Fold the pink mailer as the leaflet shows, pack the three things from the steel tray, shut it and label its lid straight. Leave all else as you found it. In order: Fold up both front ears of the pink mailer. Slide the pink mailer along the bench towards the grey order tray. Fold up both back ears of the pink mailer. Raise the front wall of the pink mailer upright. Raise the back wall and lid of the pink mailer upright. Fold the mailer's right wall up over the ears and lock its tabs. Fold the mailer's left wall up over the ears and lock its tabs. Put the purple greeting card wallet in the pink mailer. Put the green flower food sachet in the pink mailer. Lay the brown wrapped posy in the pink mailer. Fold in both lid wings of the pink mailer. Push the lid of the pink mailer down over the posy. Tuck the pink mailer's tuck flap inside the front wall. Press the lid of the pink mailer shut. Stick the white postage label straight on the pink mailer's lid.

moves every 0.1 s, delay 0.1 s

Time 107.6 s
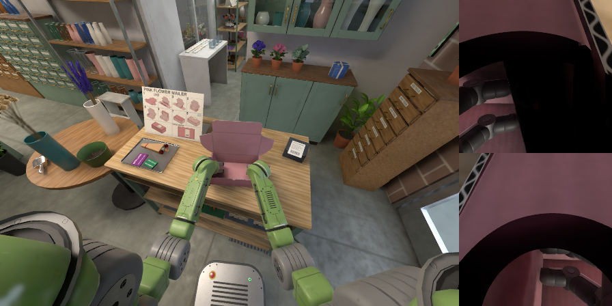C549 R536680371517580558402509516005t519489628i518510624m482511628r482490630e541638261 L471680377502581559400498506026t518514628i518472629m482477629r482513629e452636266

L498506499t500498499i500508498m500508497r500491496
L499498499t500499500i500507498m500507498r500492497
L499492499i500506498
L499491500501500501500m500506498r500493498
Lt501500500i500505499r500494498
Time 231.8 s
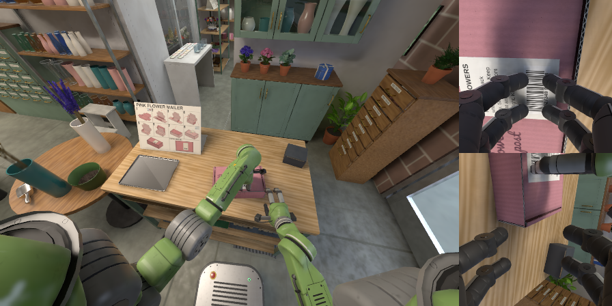C550 R539658319498557582499418557054t518465647i518536647m482536647r482465647e555625192 L513673345500599512503512401013t519514646i518485647m482485647r482515646e468617276

L497490499t500523501i500487500m500486500r500519501
L491481499503500500500t500527499i500483500m500483500r500524500
L481476498506500500500t500511499r500513499
L469476496508500500500t500500499i500492500r500504499
Re500499500 L461476496511500501500t500494500e477509474
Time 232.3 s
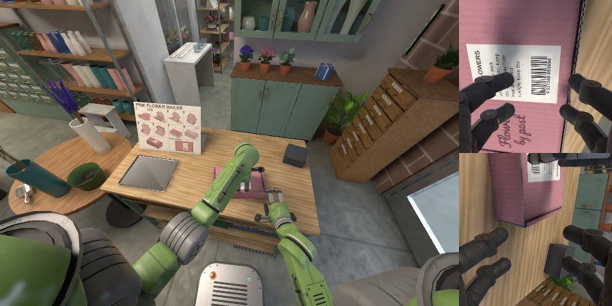C550 R539658318498557582499418557054t518465647i518536647m482536647r482465647e555625191 L507665344500598517502517402058t519541647i518467647m482467647r482537647e463616269

Re501499500 L458477496512500501500e477514473
L457477496511500501500t500498500r500499500e478512472
Re500501500 L458477497511500501500e480509472
L460478497511500501500t500499500
L473486498507500501500
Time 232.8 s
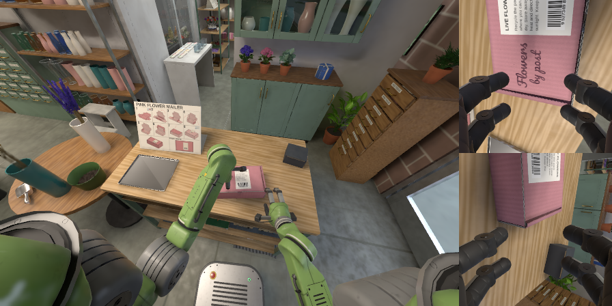C550 R540657318498557582499418557054t518465647i518536647m482536647r482465647e555624191 L485651343500592538502538408054t519536647i518465647m482465647r482536647e452621254

hold
hold
hold
L500500500
R500500500
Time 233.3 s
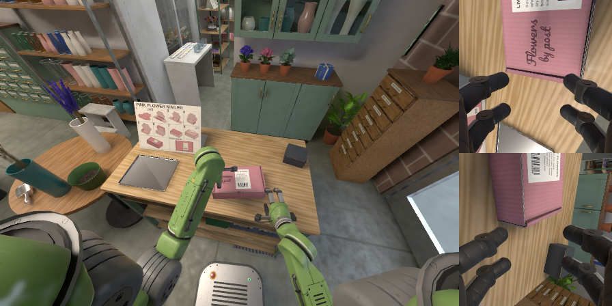C550 R539658318498557582499418557054t518465647i518536647m482536647r482465647e555625191 L480649343499591542502542409054t519535647i518465647m482465647r482536647e451622253

L499500500
hold
hold
hold
hold
